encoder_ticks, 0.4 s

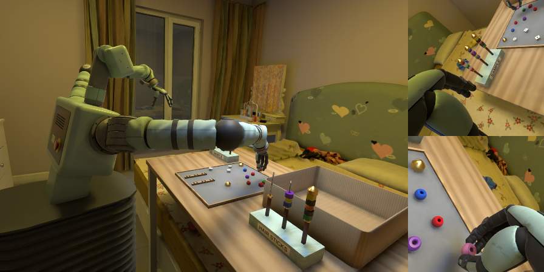R joints 90 75 -79 78 98 -52 37, 683 -356 848, 0 0 -100, 99 11 0, 12, tips 13 26 104, 18 52 105, 4 50 105. L joints -15 135 46 96 153 -63 6, 530 241 1077, 0 0 -100, -77 64 0, 81, tips 13 10 103, 18 -89 104, 3 -90 105. Torso joints 138. Base. Camera -140 -858 1209, 66 71 -23, 74 -67 5
3070,2899,1148,2937,3159,1458,2464,12,13,26,104,18,52,105,4,50,105,1878,3586,2566,3136,3794,1331,2117,81,13,10,103,18,-89,104,3,-90,105,138,0,0,2048

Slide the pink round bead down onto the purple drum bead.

3092,3091,1184,3069,3257,1377,2452,0,14,36,101,17,45,103,4,46,104,1877,3587,2567,3135,3795,1331,2116,81,13,10,103,18,-89,104,3,-90,105,138,0,0,2048
